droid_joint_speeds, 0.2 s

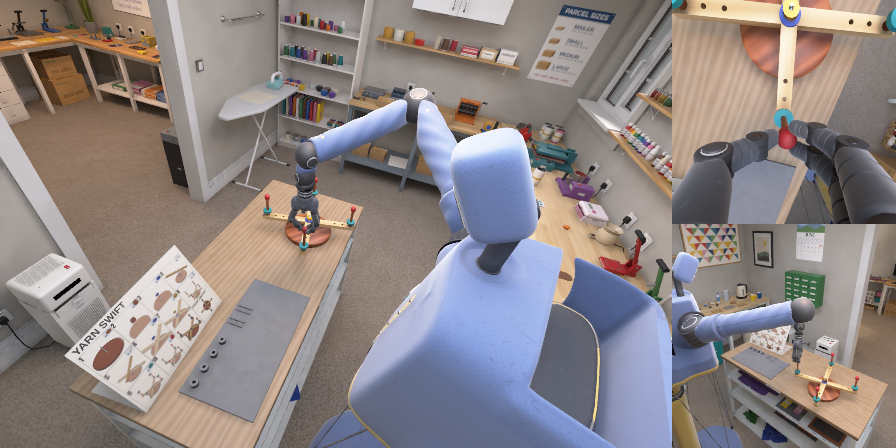R joints 114 42 -126 112 -68 9 -58, 704 -285 217, -2 -5 -100, -82 -57 4, 11, tips 0 -17 175, 15 15 177, -15 18 177. Torso joints 843. Base. Camera 89 475 1093, 40 -65 -65, -78 -61 13

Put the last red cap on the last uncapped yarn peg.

[-0.02, 0.00, 0.00, -0.01, 0.01, -0.02, 0.00, 1.00, 0.000, 0.000, 0.000, 0.000, 0.000, 0.000, 0.000, 0.000, 0.000, 0.000, 0.000, 0.000, 0.00]
